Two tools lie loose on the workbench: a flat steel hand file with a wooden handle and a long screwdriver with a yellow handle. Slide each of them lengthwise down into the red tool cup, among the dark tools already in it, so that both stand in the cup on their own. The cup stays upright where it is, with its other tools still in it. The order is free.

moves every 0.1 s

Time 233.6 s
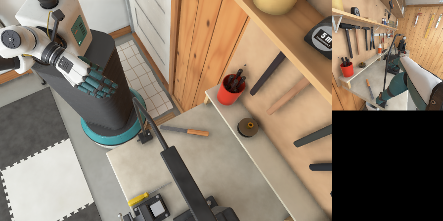C568 R453649337564576510553467422096t515488623i521606624m504606625r487607622l472604602e335626324

R502499502
hold
Ri501500500r500489501l500498501
Ri502500500m501500500r500458494l502476507
Ri502500500m502500500r502437467l506446496
Rm502500500r503451448l507440468
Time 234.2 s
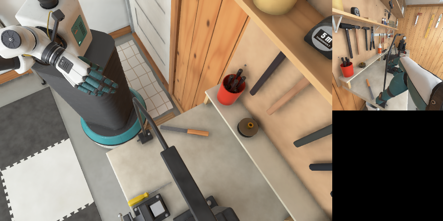C568 R453650337564576511553467422096t515488623i523605624m505606625r488561613l474575609e335626324

Rl505463455
Rl501490466
Rl500500486
Rt500501500i500499500m500499500r500500495l500501494
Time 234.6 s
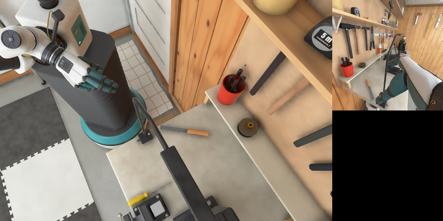C568 R453650337564576511553467422096t515488623i523606624m506606625r490540571l478538563e335626324

R503493493501502504500t500512501i500485501m500488500
R506486479502505509500
R511485465503506512500t500514501i501487500m500488500
R515490455503506513500t500512500i501489500m500488500
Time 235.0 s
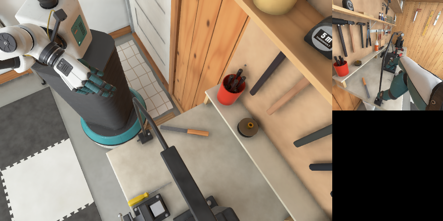C568 R454646329557582509551474418077t515501624i523590625m506594625r490540566l479539560e338622324

R519500450503504511500t500513500i500488500m500488500
R521510450502502508500t500512500i500488500m500488500
R520518452501501506500t500511500i500488500m500488500
R518519452500501505500t500510500i500488500m500488500
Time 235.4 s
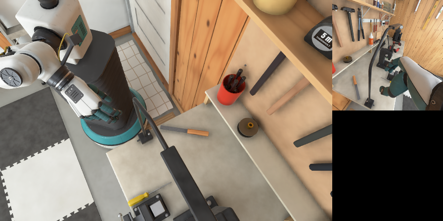C568 R461650309546588511552484416046t515516624i524575625m506578625r490540566l479539560e349626314

R515519453499501504500t500509500i500495500m500488500
R513521454499500502500t500508500i500496500m500495500
R511523458t500503500i500498500m500496500
R508522464i500499500m500499500
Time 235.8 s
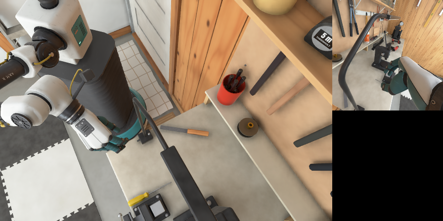C568 R467659290543590511552486416028t515525625i524567625m506568626r490540566l479539560e356638304

R505516477499500499500t500505499i499497499m500496499r500500499l500500499
R503506491t500501500i500499500m500499500r500501500
Rt500505499i500497500m500497499r500500499
Rt500499500i500501500m500501500r500500501
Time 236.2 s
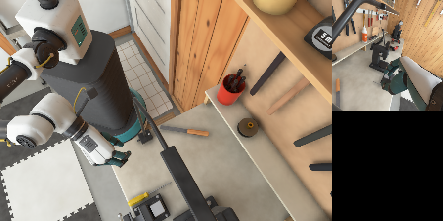C568 R468664283543589511552485416023t515527624i524566625m506566625r490540566l478539559e358645301

R501498503500500500500i500501500l501500501
hold
R501500499
R502501495500500499500r500500499
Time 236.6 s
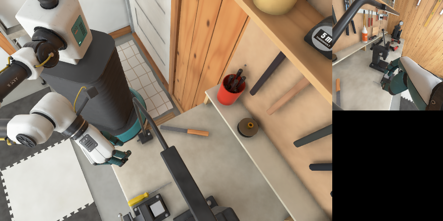C568 R468664283543590511552485416024t515527624i524566625m506566625r490540567l479539560e358646300

R504504491499500498500
R507508486499501498500
R509512482499501497500
R511516478499502497500
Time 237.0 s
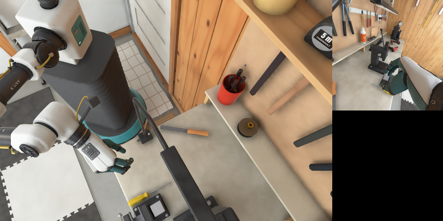C568 R470667277546588510551483416025t515527624i524566625m506566625r490540566l479539560e360653298

R513521476498502497500e512540491
R514526475498502497500e518544490
R517531476499502497500e520551492
R519535477499503498500
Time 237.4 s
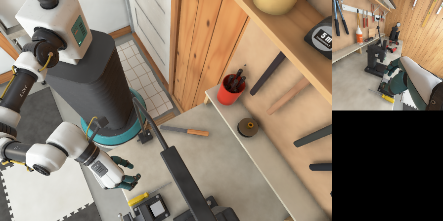C568 R476678267550586507548479415025t515527624i524566625m506566625r490540566l479539560e366670294

R521538480499503498500
R522540485499503499500
R522542489
R522540493499502501500
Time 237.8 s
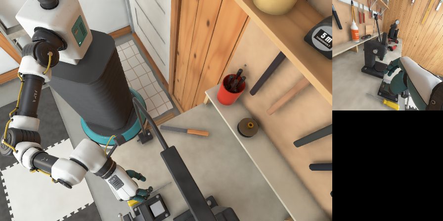C568 R484693260551586505545478414025t515527624i524566625m506566625r490540566l479539560e376688295

R521538496
R519535500500501501500
R516530502500501502500
R514524504
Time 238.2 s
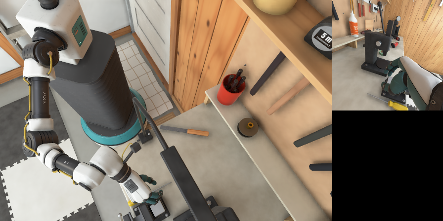C568 R493710258550587505544479413025t515527624i524566625m506566625r490540566l479539560e385701298

R511517505
R506510504500500501500
R502504502
hold
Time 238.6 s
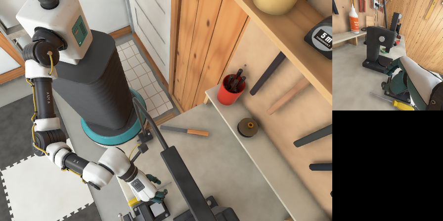C568 R496716259548588504545480413025t515527624i524566625m506566625r490540566l479539560e389705300

hold
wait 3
R499497502
R498496503
hold
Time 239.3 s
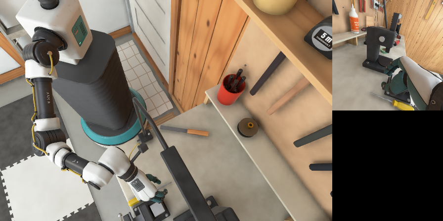C568 R496716260548587504545480413025t515527624i524566625m506566625r490540566l479539560e389705300

R499497502
hold
hold
R504513505500501501500
R508527509500501503500
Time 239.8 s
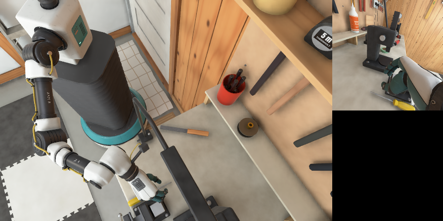C568 R497719261547588504544480412025t515527624i524566625m506566625r490540566l479539560e389706300

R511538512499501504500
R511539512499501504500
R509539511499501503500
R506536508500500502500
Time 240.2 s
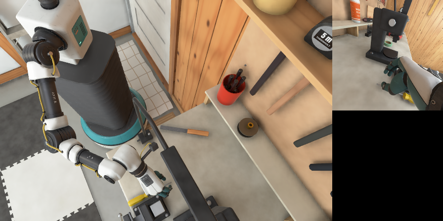C568 R501736265543590503544482412025t515527624i524566625m506566625r490540566l479539560e393715306

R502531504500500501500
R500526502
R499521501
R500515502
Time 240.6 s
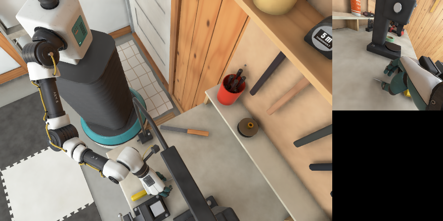C568 R501746265542590503544482412025t515527624i524566625m506566625r490540566l479539560e394719309

R500507502
hold
hold
R497487505t500493500i500507500m500507500
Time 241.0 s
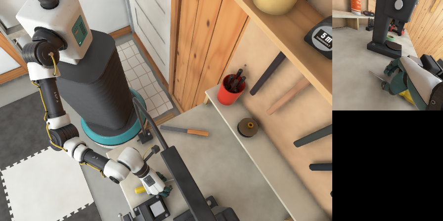C568 R501748265542590503544482412025t515527624i524566625m506566625r490540566l479539560e394720309

R493476508499501501500t500488500i500510500m500510500
R484471507498502503500t500491500
R474476503498504505500t500496500
R466482497497507507500
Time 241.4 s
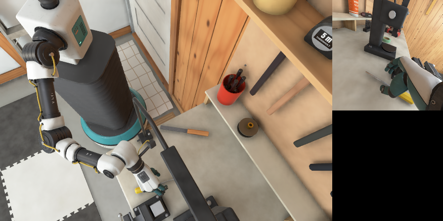C568 R496739267539592500542482411044t515517624i524576625m506576625r490540566l479539560e389716306

R461489493497508508500
R460493491496509509500
R461493491496509509500
R464493492496508509500
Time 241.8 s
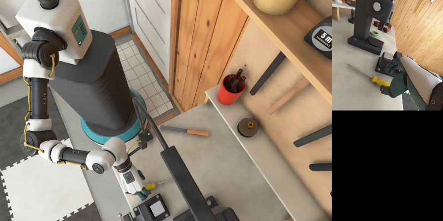C568 R477736262527596490532481407045t515517624i524576625m506576625r490540566l479539560e378707300

R469494493497506508500
R481496496498504505500
hold
hold
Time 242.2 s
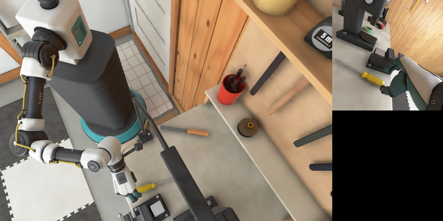C568 R471735260521597486529481406045t515517624i524576625m506576625r490540566l479539560e374700298

hold
hold
hold
R500499501
hold
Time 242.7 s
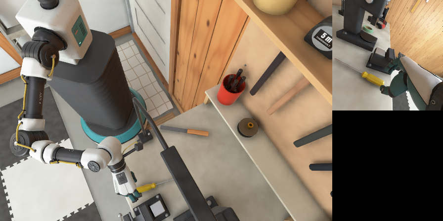C568 R471735260520597486529481406045t515517624i524576625m506576625r490540566l479539560e374700298

hold
hold
R501509500
R502519500
R502523500
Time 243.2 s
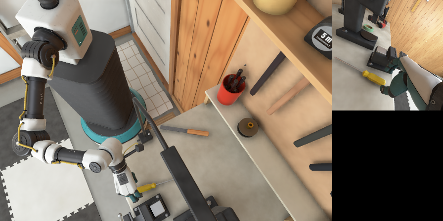C568 R471739260520597486529481406045t515517624i524576625m506576625r490540566l479539560e374703299

R502519500
R501515500
R501513500
R500507501
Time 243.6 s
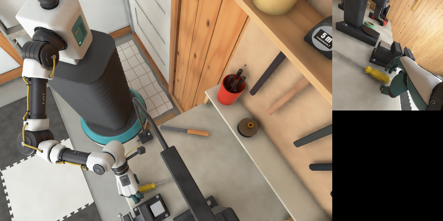C568 R472746259520597486529481406045t515517624i524576625m506576625r490540566l479539560e375708301

hold
R500500501
hold
hold
Rt500504500i500495500m500495500
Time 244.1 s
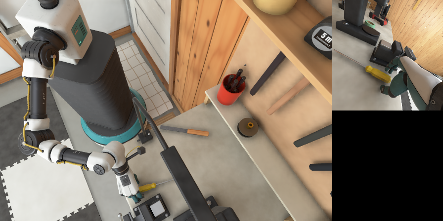C568 R472747259520597487529481406044t515518624i524576625m506576625r490540566l479539560e375708301

hold
R500501501t500504500i500495500m500495500
Rt500504500i500495500m500495500
Ri500495500m500496500
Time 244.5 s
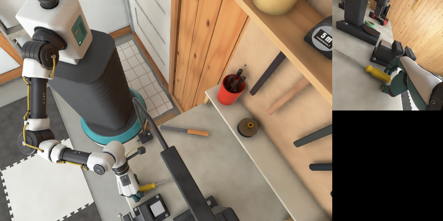C568 R472748260520597487529481406033t515521624i524569625m506569625r490540566l479539560e375708301

R500500500t500503500i500495500m500495500
Rt500504500i500495500m500495500
Ri500495500m500495500
Rt500504500i500495500m500495500
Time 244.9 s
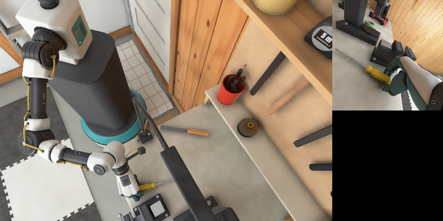C568 R472748259520597487529481406024t515525624i524563626m506563625r490540566l479539560e375708301

Rt500504500i500495500m500495500
Rt500501500i500499500m501500500
Rt501512498i499494498m500495498r500500499l500500498
Rt502523493i498489496m499490495r500500497
Rt503530489i497485494m499486493l500500497
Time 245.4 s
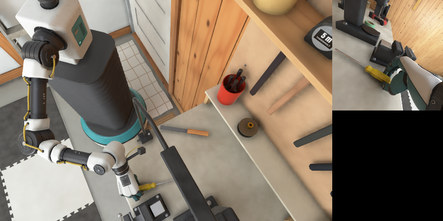C568 R472748259520597486529481406020t515527624i524561626m506562625r490540565l479539558e375708301

Rr500500497
Rt503529489i498483493m499485493r500500497l501500497
R500500501r500500497
Rr500500497l501501498
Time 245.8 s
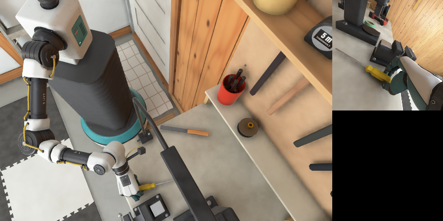C568 R472748259521597486529481406018t516529624i524561625m505561625r491540561l479539555e375709301

Ri497483494r500500497l500500498
hold
Rt502529489r499501498l500500498
hold
hold
Rr500501499l500501499
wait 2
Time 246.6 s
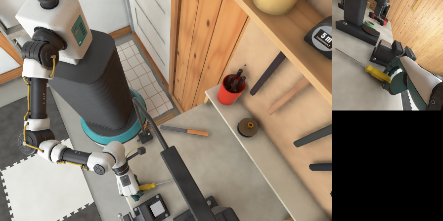C568 R472748259521597486529481406018t515529624i525561626m505561625r490541557l478541552e375709302

R499495502r500502499l500501499
R498486502
R498473503
R497463504
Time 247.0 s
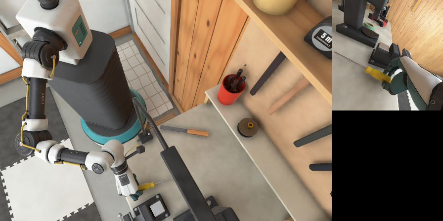C568 R471742260520597486529481406018t515528624i525561626m505561625r490543556l478542551e374705300

R496458504
R496458504
R497468503
R498482502
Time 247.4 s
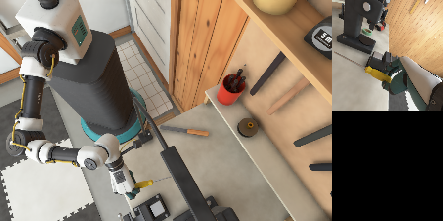C568 R470728261520597486529481406018t515528624i525561626m505561625r490543556l478542551e373696297

hold
hold
hold
R501487503505503496500
